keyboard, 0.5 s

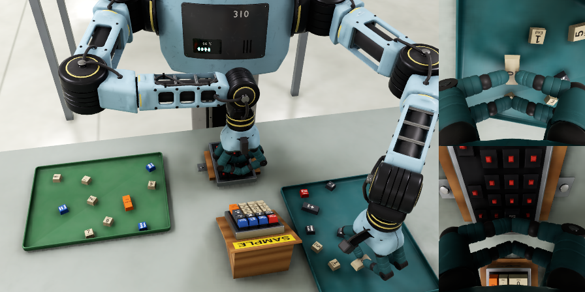R 49 758 694, 2 99 -12, 99 0 16, 0, tips 19 -5 106, 19 5 106, -19 5 109, -19 -5 109. L 292 752 462, 6 100 3, -50 0 87, 5, tips 19 11 109, 19 -11 110, -19 -7 107, -19 6 107. Base. Camera 781, 0 70 72, 100 0 0

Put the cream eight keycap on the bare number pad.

R> a37 r21 s2 e1 thumb 0 -5 3 index 0 6 6 middle 0 7 6 ring 0 -6 6 L> a60 r12 w88 e5 x5 thumb 0 3 2 index 0 -3 2 middle 0 -2 3 ring 0 2 3
